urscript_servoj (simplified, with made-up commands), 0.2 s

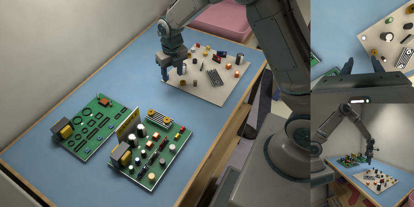R joints 7 33 -9 106 7 41 8, 540 -126 85, 0 -1 -100, -48 -88 0, 55. Torso joints 458. Base. Camera 164 503 774, 39 -52 -76, -84 -54 -6
servoj([0.1279, 0.5770, -0.1641, 1.8539, 0.1275, 0.7177, 0.1370])
rq_move(129)
set_torso([0.458])
set_base([0.000, 0.000, 0.0000])

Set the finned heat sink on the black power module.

servoj([0.2138, 0.5407, -0.1884, 1.9397, 0.1465, 0.6715, 0.0955])
